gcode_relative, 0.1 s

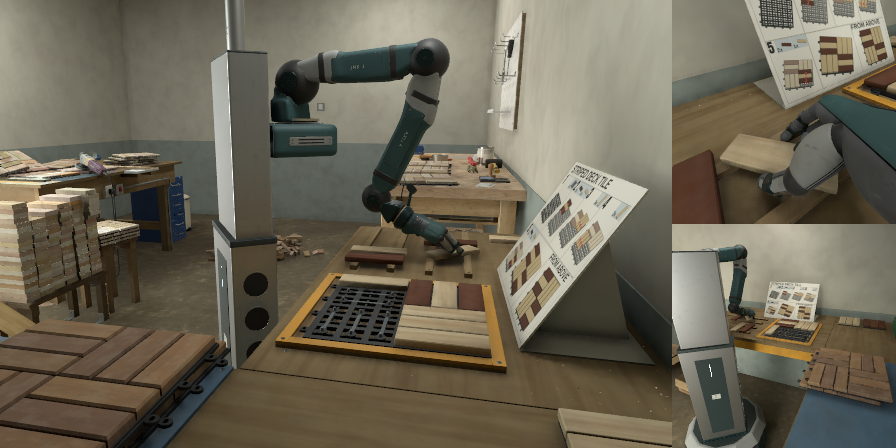R 389 -252 27, 73 4 -68, 5 -100 0, 34, tips 15 13 124, 15 80 126, 6 44 74. Base. Camera -356 -1254 366, 38 90 -22, 92 -39 0

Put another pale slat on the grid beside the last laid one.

G91 G1 X0.0 Y0.0 Z0.0 A0.0 B0.0 C0.0 S23.4
M100 (thumb) 0.1 2.4 0.0
M100 (index) 0.0 -4.8 0.0
